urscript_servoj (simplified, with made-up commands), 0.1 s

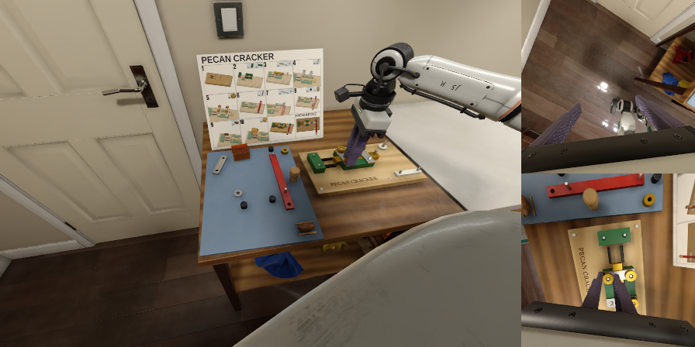R joints 74 85 -69 101 -91 95 141, 390 -487 59, 0 0 -100, 82 -58 0, 24. L joints 146 73 -123 118 113 -102 62, 347 349 190, 0 0 -100, 33 -94 0, 128. Torso joints 324. Base. Head -29 46. Camera 140 -40 444, 61 -34 -72, -49 -87 0
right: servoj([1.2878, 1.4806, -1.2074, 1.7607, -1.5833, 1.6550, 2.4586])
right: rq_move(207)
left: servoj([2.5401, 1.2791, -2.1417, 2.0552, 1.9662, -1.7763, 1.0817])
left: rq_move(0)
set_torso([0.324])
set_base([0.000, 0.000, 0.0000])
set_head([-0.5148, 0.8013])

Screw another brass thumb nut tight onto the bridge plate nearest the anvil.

right: servoj([1.2878, 1.4805, -1.2074, 1.7606, -1.5833, 1.6550, 2.4674])
right: rq_move(178)
set_base([0.000, 0.000, -0.0002])
